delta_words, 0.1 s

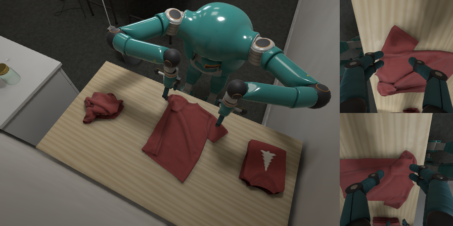R 9 820 520, -2 100 -4, 43 5 90, 55, tips 0 -36 145, 12 36 147, -12 36 147. L 247 837 388, -3 100 -4, -45 -5 -89, 54, tips 0 36 145, 12 -36 147, -12 -35 147. Base. Camera 950, 1 90 44, 100 -1 0

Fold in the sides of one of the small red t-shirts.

R right 18 down 18 near 12 tipaway 1 close 5t500504500i500497500m500497500 L right 4 down 24 near 13 tipaway 1 close 2t500499500i500501500m500501500 B500500500
